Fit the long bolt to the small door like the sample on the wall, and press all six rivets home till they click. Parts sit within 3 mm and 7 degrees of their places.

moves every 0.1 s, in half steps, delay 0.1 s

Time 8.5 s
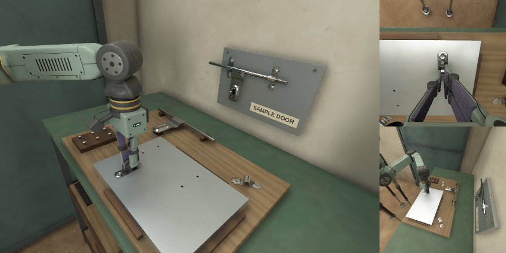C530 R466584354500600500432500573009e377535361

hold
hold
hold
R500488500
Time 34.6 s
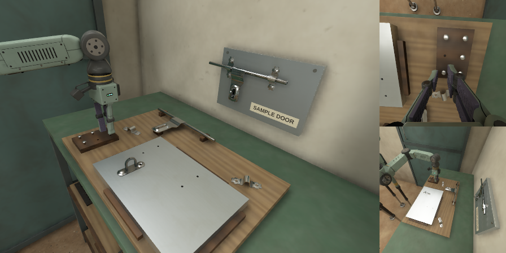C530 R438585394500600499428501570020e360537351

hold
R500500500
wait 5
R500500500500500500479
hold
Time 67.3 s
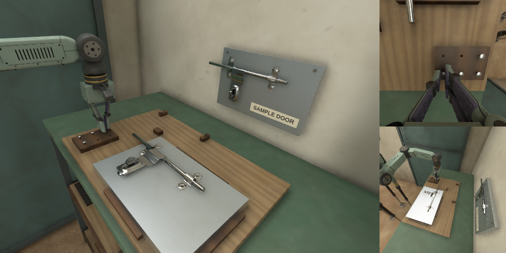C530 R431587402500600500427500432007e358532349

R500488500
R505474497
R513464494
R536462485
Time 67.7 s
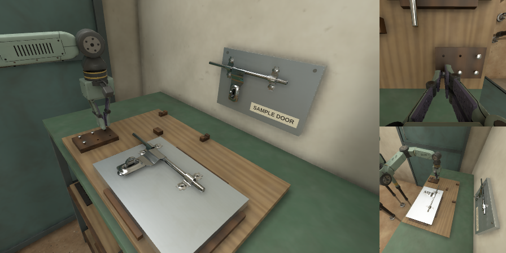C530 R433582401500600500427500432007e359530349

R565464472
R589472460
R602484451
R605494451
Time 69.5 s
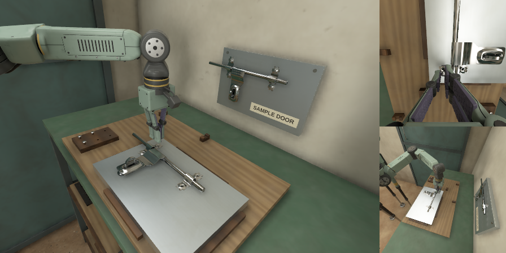C530 R480580380500600500427500432007e391523363

R500514500
R500510500
R500508500
R500506500
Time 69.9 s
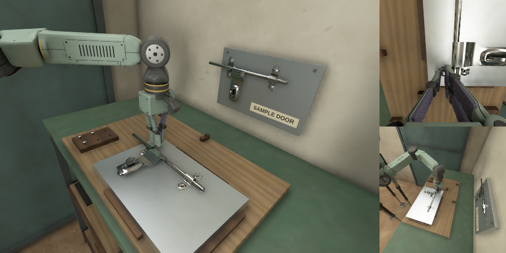C530 R480583380500600500427500432007e391524363

hold
hold
hold
R501498502500500500510
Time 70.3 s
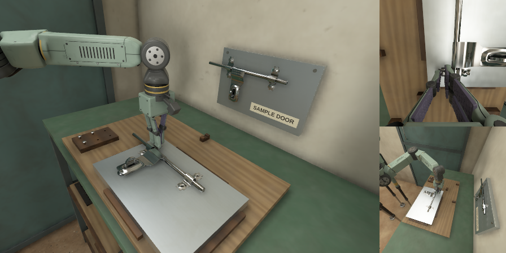C530 R480584380500600500427500432007e391525363

R501498502500500500505
R501496502
R500492503
R500494514
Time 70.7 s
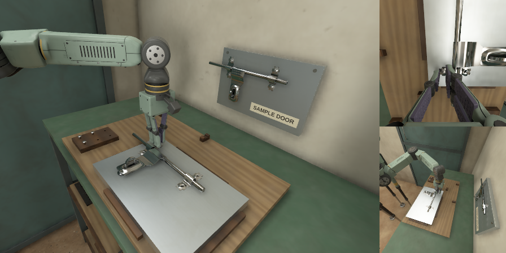C530 R480584380500600500427500432012e391525363

R498500526
R499510520
R500516507
R501518502
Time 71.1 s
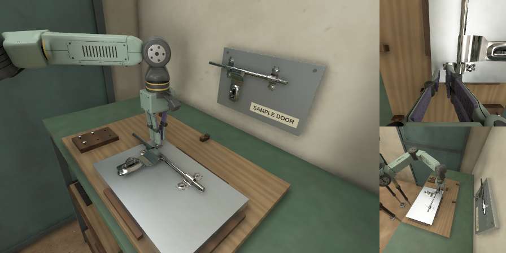C530 R480584384500600500427500432012e392525364

R500516500
R500516500
hold
hold
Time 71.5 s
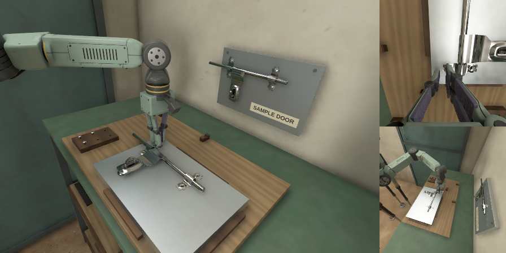C530 R480585384500600500426500432012e392526364

R500502500
R499488498
R490472500
R473460499500500500503
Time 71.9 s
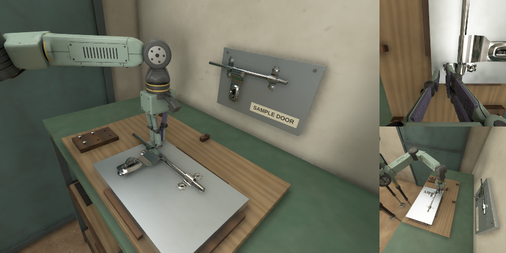C530 R480584384500600500426500432012e392526364

R437466497
R402478495500500500504
R379486494
R371494493500500500503
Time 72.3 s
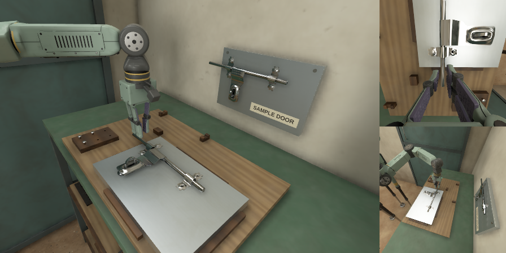C530 R464577383500600500426500432016e380523359

R366502493
R372506494
R382516495
R400526496
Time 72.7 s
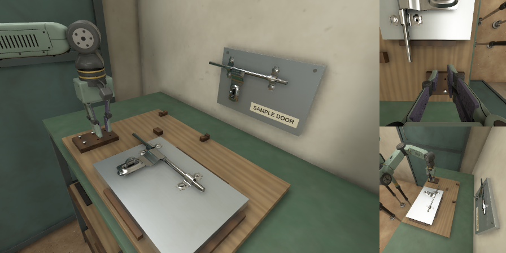C530 R436578382501600501427501432019e356525345

R436540499
R470544499
R492530499
R498512501
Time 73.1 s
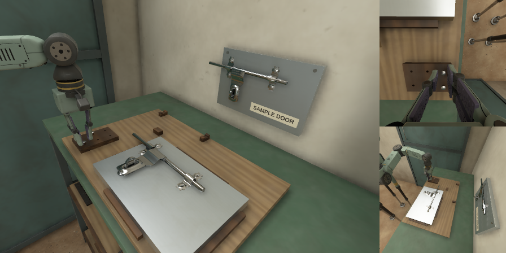C530 R424586381500600500426500432019e345531336

R501504502
hold
R500500500
hold
R500500500500500500480
hold
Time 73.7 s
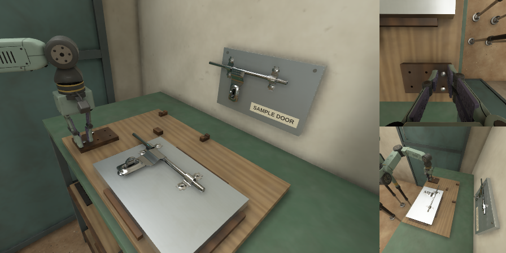C530 R424587381500600500427500432019e345532336

hold
hold
hold
hold
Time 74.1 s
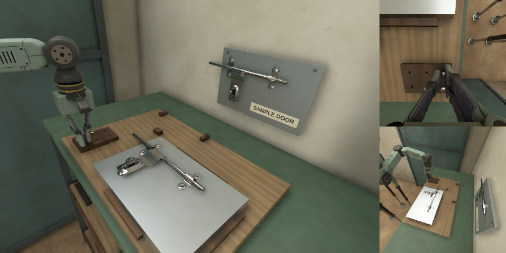C530 R424587381500600500426500432008e345532336

R500498500
R500490500
R502482499
R512468496
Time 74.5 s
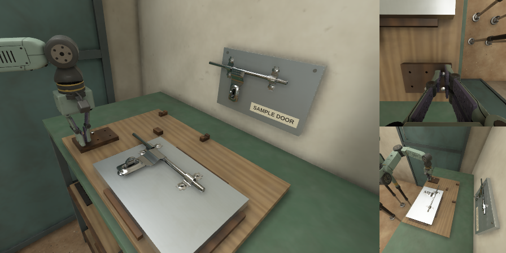C530 R424585381500600500426500432007e346531336

R530458494
R566460486
R602468478
R623482473
